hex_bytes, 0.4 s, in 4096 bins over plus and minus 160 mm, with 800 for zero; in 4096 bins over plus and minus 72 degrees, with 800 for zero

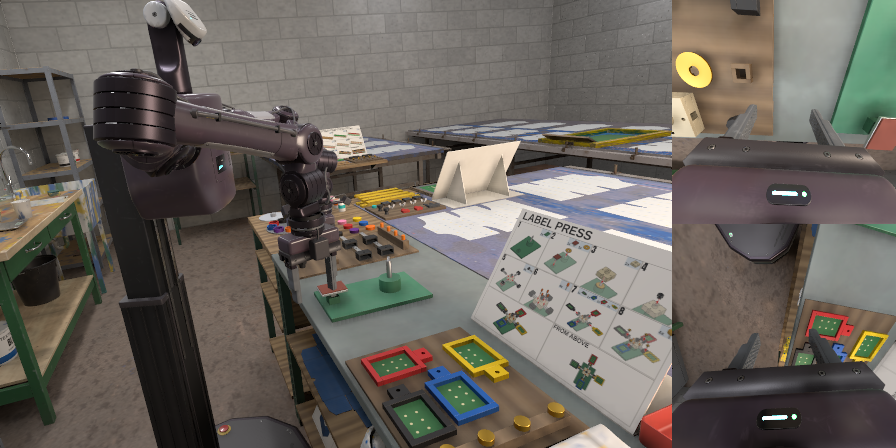R -75 365 760, 0 100 0, 82 0 57, 70. L -76 477 1294, 1 100 0, 30 0 -95, 76. Base. Camera 575, -3 29 96, 100 9 0

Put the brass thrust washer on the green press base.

8048027FE8008008005D191F2FF9358008008004E2800800800
